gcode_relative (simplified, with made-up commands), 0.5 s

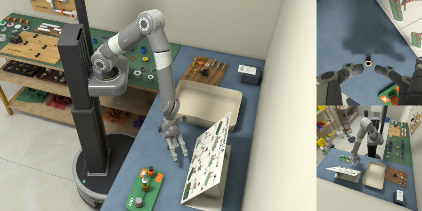R 399 -307 56, 2 -3 -100, 45 -89 4, 27, tips 0 -26 158, 30 124 157, 0 24 160, -30 125 157. Base. Camera 337 -1371 1413, 0 70 -71, 100 -1 0

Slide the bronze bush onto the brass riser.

G91 G1 X0.4 Y-0.2 Z-26.4 A0.0 B0.0 C0.0 S27.3
